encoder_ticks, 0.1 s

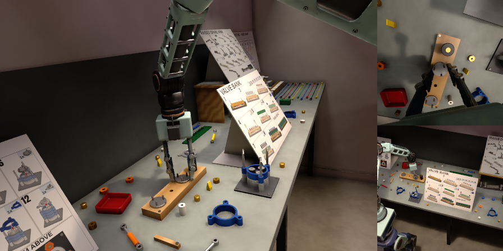R joints -16 52 -34 92 37 47 28, 566 -67 45, 0 0 -100, -87 -49 0, 43. Torso joints 391. Base. Camera 181 474 411, 50 -80 -31, -86 -49 -12
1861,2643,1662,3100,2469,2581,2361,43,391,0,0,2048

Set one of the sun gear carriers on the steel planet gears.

1859,2638,1659,3101,2466,2585,2363,34,391,0,0,2048
